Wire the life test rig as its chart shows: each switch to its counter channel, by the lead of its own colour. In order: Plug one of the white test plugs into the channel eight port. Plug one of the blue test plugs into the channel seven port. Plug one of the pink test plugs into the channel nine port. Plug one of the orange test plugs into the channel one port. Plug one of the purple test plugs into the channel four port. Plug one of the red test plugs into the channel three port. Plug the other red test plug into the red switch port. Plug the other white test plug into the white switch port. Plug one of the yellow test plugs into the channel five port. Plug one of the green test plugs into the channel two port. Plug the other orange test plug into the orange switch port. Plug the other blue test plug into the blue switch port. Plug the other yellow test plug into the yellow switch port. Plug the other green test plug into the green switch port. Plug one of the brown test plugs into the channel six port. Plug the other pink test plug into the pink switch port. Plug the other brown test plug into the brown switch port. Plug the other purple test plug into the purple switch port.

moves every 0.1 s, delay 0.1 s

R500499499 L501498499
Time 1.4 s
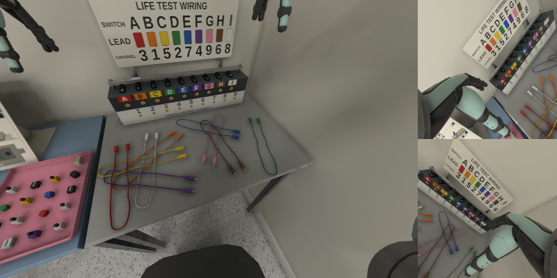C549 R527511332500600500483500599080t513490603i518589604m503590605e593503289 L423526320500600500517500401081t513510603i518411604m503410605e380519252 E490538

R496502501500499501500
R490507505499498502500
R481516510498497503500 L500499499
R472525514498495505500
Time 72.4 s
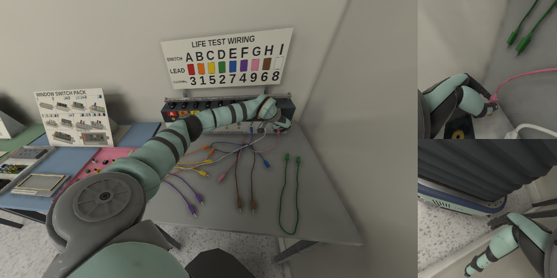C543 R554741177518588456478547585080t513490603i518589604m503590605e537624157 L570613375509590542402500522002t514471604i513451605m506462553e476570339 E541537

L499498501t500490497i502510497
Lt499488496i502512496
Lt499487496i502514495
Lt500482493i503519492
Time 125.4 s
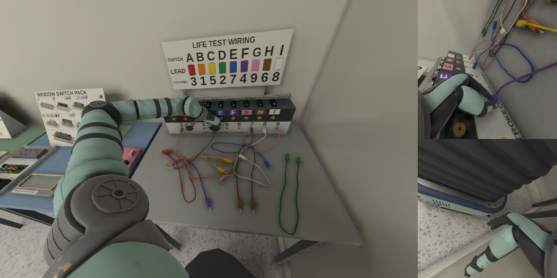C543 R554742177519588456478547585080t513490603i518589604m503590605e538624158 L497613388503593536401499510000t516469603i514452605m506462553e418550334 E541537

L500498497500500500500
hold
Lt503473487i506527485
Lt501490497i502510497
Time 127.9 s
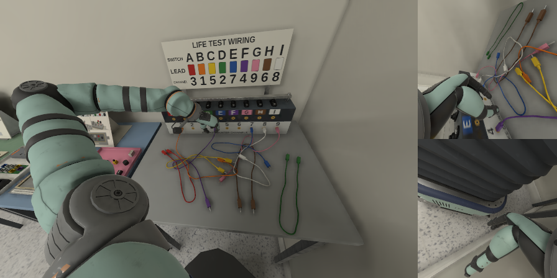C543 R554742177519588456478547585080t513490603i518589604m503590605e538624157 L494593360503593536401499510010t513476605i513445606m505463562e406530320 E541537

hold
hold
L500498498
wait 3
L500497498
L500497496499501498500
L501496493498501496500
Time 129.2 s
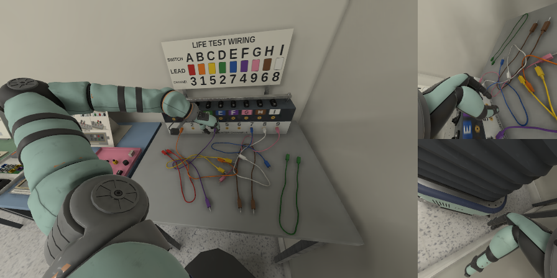C543 R554742177519588456478547585080t513490603i518589604m503590605e538624157 L495591356513594531401510511009t513476605i513445606m505463562e405527318 E541537

L499486497498495487500
L496484503500491486500i500499500
L492484510501487487500
L485486516502483490500e494489484
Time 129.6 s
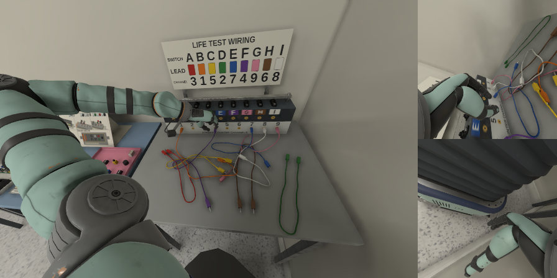C543 R554742177519588456478547585080t513490603i518589604m503590605e538624157 L494585357529590532405530501010t513476605i513445606m505463563e402523313 E541537

L477489520503479493500
L469493521503476496500e494488482
L462497520502474500500e494489482
L454504517500473505500e495490482
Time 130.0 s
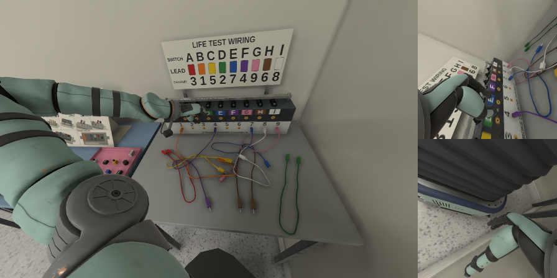C543 R554742177519588456478547585080t513490603i518589604m503590605e538624157 L483581367524586544412539472010t513476605i513445606m505463563e399519305 E541537

L450509510498474509500e496490482
L450511503496476512500e497490483
L451512497494478513500e498491484
L455513491492481512500e499492486
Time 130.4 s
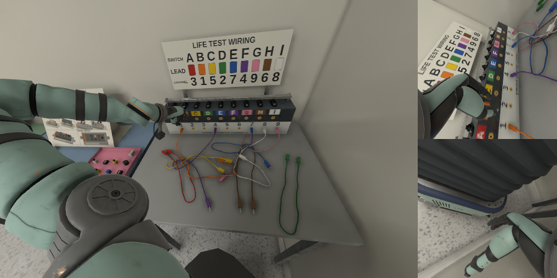C543 R554742177519588456478547585080t513490603i518589604m503590605e538624157 L460586371495590544424525440010t513476605i513445606m505463563e397515298 E541537

L462512487490485511500e499493488
L469510485490488509500e499495490
L477507486492491507500e500496492
L485504489494494505500e500497495
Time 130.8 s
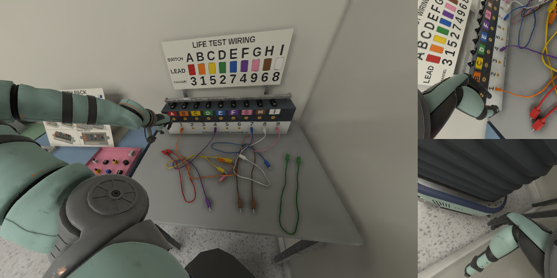C543 R554742177519588456478547585080t513490603i518589604m503590605e538624157 L443592365473592529437506423010t513476605i513445606m505463563e396512292 E541537

L492502493
L498500497499499501500
hold
hold
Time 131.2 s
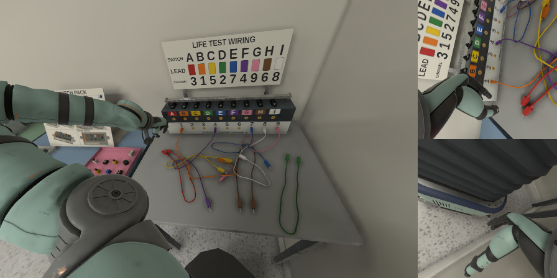C543 R554742177519588456478547585080t513490603i518589604m503590605e538624157 L440593363469592524440500420010t513476605i513445606m505463563e396511290 E541537

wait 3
L501498500
hold
hold
L501500499
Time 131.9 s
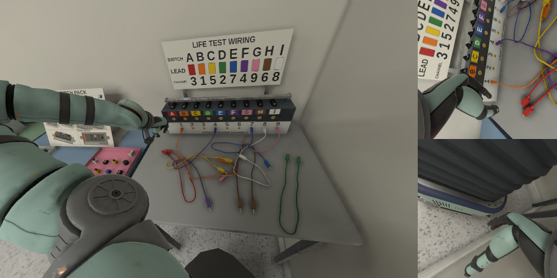C543 R554742177519588456478547585080t513490603i518589604m503590605e538624157 L440593363469592524440500420010t513476605i513445606m505463563e396511291 E541537

L503510497
L505521495
L508532493
L509539492
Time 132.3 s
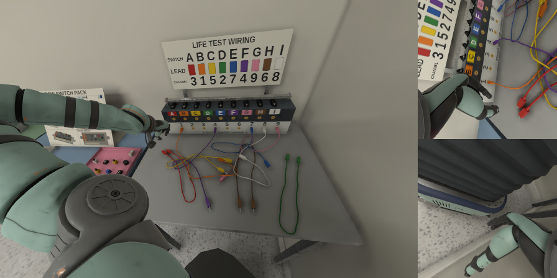C543 R554742177519588456478547585080t513490603i518589604m503590605e538624157 L441598362469592524440500420010t513476605i513445606m505463563e396514294 E541537

L507532495
L504521497
L502511497
L501505498
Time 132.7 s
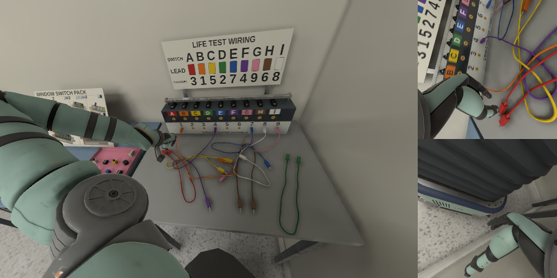C543 R554742177519588456478547585080t513490603i518589604m503590605e538624157 L444612360469592524440500420010t513476605i513445606m505463563e397521303 E541537

hold
L500500499
L500499499
hold
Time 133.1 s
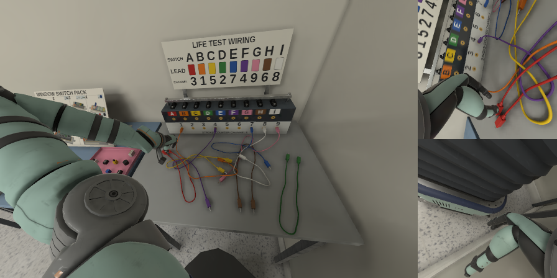C543 R554742177519588456478547585080t513490603i518589604m503590605e538624157 L444614360469592524440500420010t513476605i513445606m505463563e397522305 E541537

hold
L499506499t500498499i500503499
L498513500500501501500t501494498i501507498m500500499
L499513500t500499500i500502500m500500499
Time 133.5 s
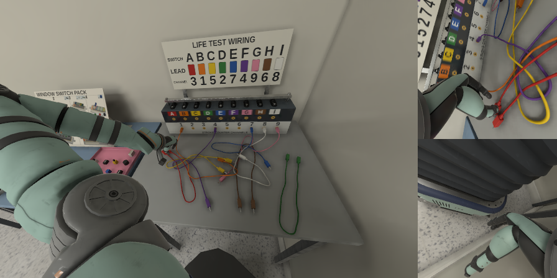C543 R554742177519588456478547585080t513490603i518589604m503590605e538624157 L444617360469592524439500420008t513475604i513446605m505463563e397523306 E541537

L499510500t500497499i500503499
L500506500t500494499i501506499m500500497
L499503499t500501501i500498501m500500501
L497500501i499496501
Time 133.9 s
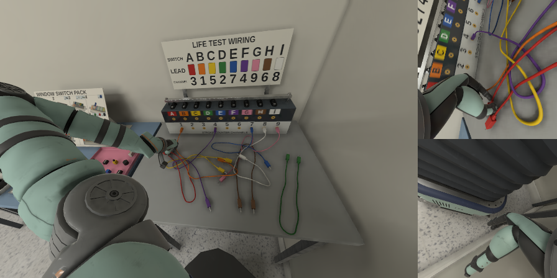C543 R554742177519588456478547585080t513490603i518589604m503590605e538624157 L443621360468592524439500421000t513470603i514452604m505463560e398525309 E541537

L494499504t500506501i499493501m500500502
L493498505
L493498504i500498500
L496498502
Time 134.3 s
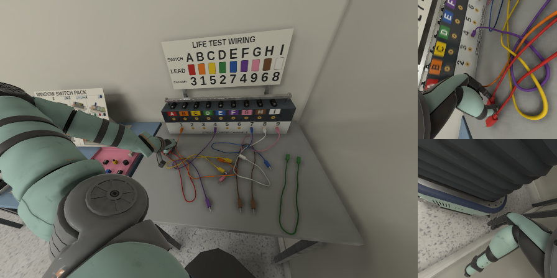C543 R554742177519588456478547585080t513490603i518589604m503590605e538624157 L441622362469592524439500421009t513476604i513445605m505463562e398525309 E541537

hold
hold
Lt500498500i500502500
Lt500496500i500504500
